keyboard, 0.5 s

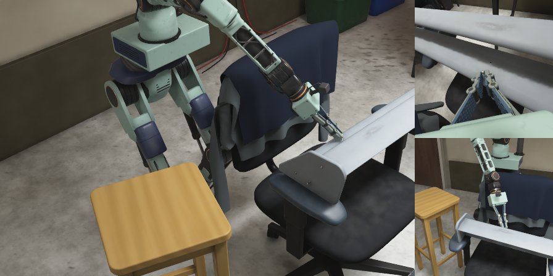R 325 1008 1349, 63 77 -9, -16 1 -99, 7. Camera 1757, -5 59 80, 100 8 0

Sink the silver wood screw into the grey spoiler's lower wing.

> z17
